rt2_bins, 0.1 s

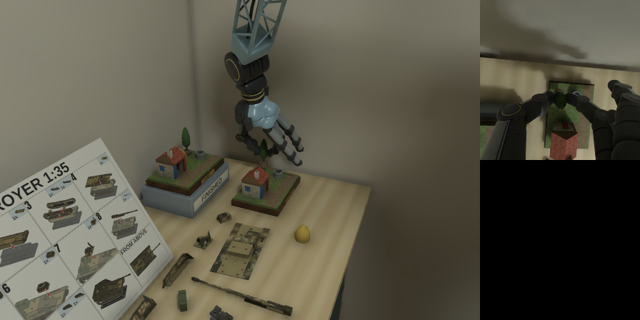R 711 416 96, 22 -20 -95, -52 -85 6, 16, tips 0 -21 175, 30 96 176, 0 18 177, -30 107 171. Camera -302 631 610, 88 -13 -47, -15 -99 -1

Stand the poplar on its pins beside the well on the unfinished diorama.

0 128 128 126 128 128 128 253 128 128 128 128 128 128 128 128 128 128 128 128
